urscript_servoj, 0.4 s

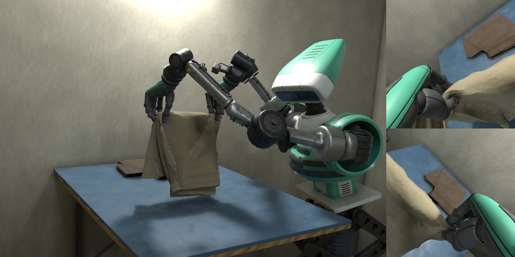R joints 157 19 -105 97 -69 115 -51, 453 -72 1085, 0 0 -100, 44 -90 0, 1, tips 16 33 124, 22 50 125, 4 50 126, -13 47 122, -27 49 109. L joints 110 -1 -33 45 64 -97 -28, 651 -11 1083, 2 2 -100, -40 91 0, 1, tips 19 -42 122, 20 -60 126, 4 -56 125, -12 -51 122, -28 -52 110. Torso joints 136. Base. Camera 910 1335 1270, -26 -95 -15, -97 25 5
servoj([2.7482, 0.3340, -1.8258, 1.6973, -1.2099, 2.0097, -0.8893]) # right
rq_move(251) # right
set_thumb([0.016, 0.033, 0.124]) # right
set_index([0.022, 0.050, 0.125]) # right
set_middle([0.004, 0.050, 0.126]) # right
set_ring([-0.013, 0.047, 0.122]) # right
set_little([-0.027, 0.049, 0.109]) # right
servoj([1.9178, -0.0092, -0.5702, 0.7777, 1.1205, -1.7004, -0.4956]) # left
rq_move(252) # left
set_thumb([0.019, -0.042, 0.122]) # left
set_index([0.020, -0.060, 0.126]) # left
set_middle([0.004, -0.056, 0.125]) # left
set_ring([-0.012, -0.051, 0.122]) # left
set_little([-0.028, -0.052, 0.110]) # left
set_torso([0.136])
set_base([0.000, 0.000, 0.0000])

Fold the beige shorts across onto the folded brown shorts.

servoj([2.7776, 0.3890, -1.8397, 1.7392, -1.2066, 2.0122, -0.9100]) # right
rq_move(255) # right
set_thumb([0.019, 0.069, 0.107]) # right
set_index([0.018, 0.028, 0.114]) # right
set_middle([0.005, 0.037, 0.119]) # right
servoj([1.9467, -0.0327, -0.6129, 0.7530, 1.1520, -1.6753, -0.4699]) # left
rq_move(255) # left
set_thumb([0.020, -0.070, 0.107]) # left
set_index([0.020, -0.036, 0.116]) # left
set_middle([0.005, -0.045, 0.120]) # left
set_ring([-0.012, -0.050, 0.121]) # left
set_base([0.000, 0.000, -0.0001])
